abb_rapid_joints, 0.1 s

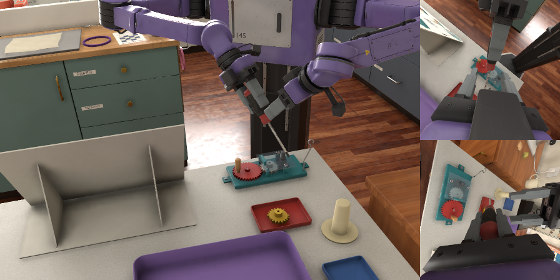R joints 97 31 82 122 -95 -51 132, 411 97 225, 24 64 -73, 21 70 69, 30. L joints 104 63 75 107 -19 -87 -51, 439 161 240, -24 -62 -74, -93 36 0, 55. Torso joints 772. Base. Camera 1338 429 730, -76 -39 -52, -43 90 -6
T_ROB_R: MoveAbsJ [96.8,30.7,82.2,121.5,-94.7,-51.1,131.8], vmax, fine, tool0;
T_ROB_R: g_MoveTo 29.7;
T_ROB_L: MoveAbsJ [104.2,63.5,74.7,106.7,-18.6,-86.8,-51.4], vmax, fine, tool0;
T_ROB_L: g_MoveTo 54.7;
Set_torso [771.9];
Set_base [0.0,0.0,0.0];

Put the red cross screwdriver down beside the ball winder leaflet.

T_ROB_R: MoveAbsJ [96.0,31.4,82.1,122.0,-96.9,-50.2,135.0], vmax, fine, tool0;
T_ROB_R: g_MoveTo 20.2;
T_ROB_L: MoveAbsJ [104.0,63.5,74.6,106.7,-18.8,-86.7,-51.6], vmax, fine, tool0;
Set_torso [773.5];
